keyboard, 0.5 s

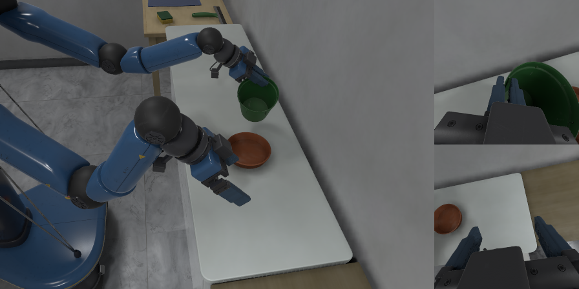R 65 524 423, 63 77 11, 17 0 -98, 94. L 180 604 895, 79 61 7, -16 33 -93, 11. Camera 789, 4 71 70, 100 -5 0

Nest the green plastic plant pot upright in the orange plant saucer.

L> a7 f15 s74 k18 q2 j2 x3
